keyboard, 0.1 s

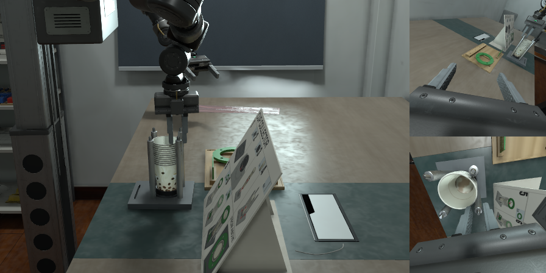R -75 437 1248, 0 100 0, 100 0 8, 24. L -4 411 1882, 43 31 -85, -89 -2 -46, 88. Base. Camera 625, 0 33 94, 100 1 0

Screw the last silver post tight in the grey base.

R> q12
